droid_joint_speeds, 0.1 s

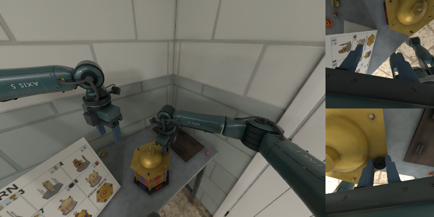R joints 76 19 -86 85 -103 88 7, 485 -45 155, 0 1 -100, 85 -53 0, 23. L joints 113 42 -100 110 -72 90 -145, 414 158 333, 0 1 -100, -52 -85 -1, 68. Torso joints 489. Base. Camera 119 -6 619, 85 -6 -53, -7 -100 0

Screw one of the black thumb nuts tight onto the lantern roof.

[-0.11, -0.03, 0.16, -0.08, -0.05, 0.11, 2.20, 0.86, 0.00, 0.00, 0.00, -0.01, 0.00, 0.00, -0.01, 0.38, 0.000, 0.000, 0.000, 0.00]
